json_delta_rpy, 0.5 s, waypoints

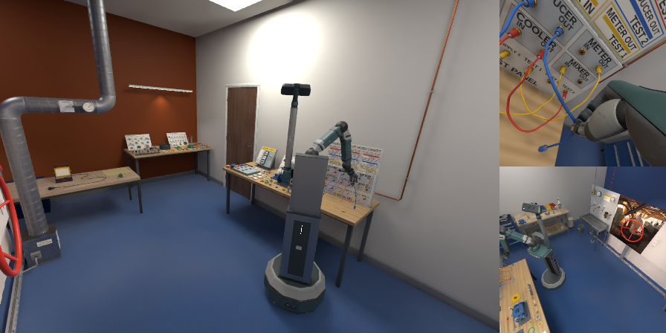R 346 -412 1045, -3 -13 -99, 66 -75 8, 0, tips 16 39 125, 17 50 125, 7 45 63. Base. Camera -1689 20 1711, 92 27 -28, 29 -95 5

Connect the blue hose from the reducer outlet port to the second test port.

{"arm": {"position": {"x": -5.4, "y": 7.2, "z": -11.2}, "rotation": {"roll": 4.8, "pitch": 0.8, "yaw": -2.8}, "thumb": {"thumb_x": 2.4, "thumb_y": 29.9, "thumb_z": -13.7}, "index": {"index_x": 5.4, "index_y": -27.2, "index_z": -15.0}, "middle": {"middle_x": 0.0, "middle_y": -0.2, "middle_z": 0.6}}, "base": {"forward": 0.2, "left": 0.0, "turn_left": 0.0}}
